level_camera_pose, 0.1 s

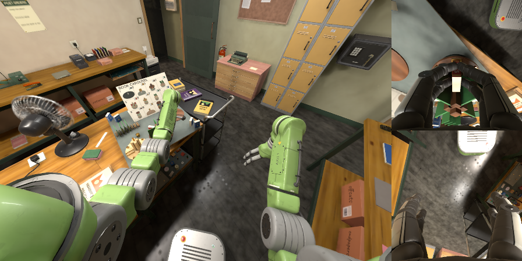R 319 582 306, 0 100 0, -98 0 17, 126, tips 18 -74 147, 18 74 147, -18 74 147, -18 -74 147. L -171 643 587, -18 98 1, -12 -2 -99, 0, tips 19 7 146, 18 -6 146, -18 -15 146, -18 15 146. Base. Head 10 48. Camera 792, 0 75 67, 100 0 0
R580646327500600500402500517126t500500500i500500500m500500500r500500500 L457661397482598501488498401000t500500500i500500500m500500500r500500500 B500500500 E500500

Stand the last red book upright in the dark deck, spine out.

R580646326 Lt500498499i500503498m500504499r500496498
